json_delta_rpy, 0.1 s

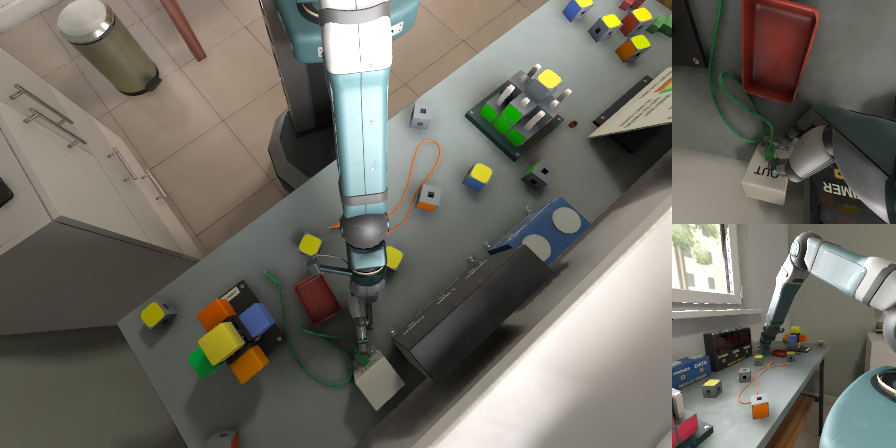R 765 -185 43, 95 -31 -10, -6 13 -99, 10, tips 15 29 124, 15 65 125, 6 42 69. Camera 686 -197 639, -25 7 -97, 34 94 -2

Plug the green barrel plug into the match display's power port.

{"arm": {"position": {"x": -3.9, "y": 1.9, "z": 2.8}, "grip": 0.09, "middle": {"middle_x": 0.0, "middle_y": -1.2, "middle_z": 1.8}}}
